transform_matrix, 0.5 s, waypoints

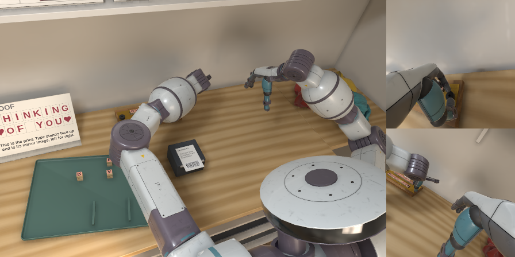R 720 -283 245, 0 0 -100, 100 0 0, 119, tips 21 -14 152, 30 130 154, 6 130 155. L 952 -20 39, 0 0 -100, -82 -57 0, 10, tips 25 -36 133, 27 -76 135, 9 -56 78. Base. Camera -13 418 1018, 60 -35 -72, -39 -91 12
right matrix: 0.000 1.000 0.000 0.720 1.000 0.000 -0.001 -0.283 -0.001 0.000 -1.000 0.245; gripper: 0.119; thumb: 0.021 -0.014 0.152; index: 0.030 0.130 0.154; middle: 0.006 0.130 0.155
left matrix: 0.569 -0.822 0.000 0.952 -0.822 -0.569 -0.004 -0.020 0.003 0.002 -1.000 0.039; gripper: 0.010; thumb: 0.025 -0.036 0.133; index: 0.027 -0.076 0.135; middle: 0.009 -0.056 0.078
base: 0.000 0.000 0.000

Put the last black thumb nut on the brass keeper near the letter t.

right matrix: 0.000 1.000 -0.001 0.720 1.000 0.000 0.000 -0.282 0.000 -0.001 -1.000 0.245
left matrix: 0.569 -0.823 0.004 0.954 -0.823 -0.569 -0.006 -0.021 0.007 0.000 -1.000 0.033; gripper: 0.000; thumb: 0.025 -0.039 0.131; index: 0.028 -0.070 0.132; middle: 0.009 -0.056 0.079
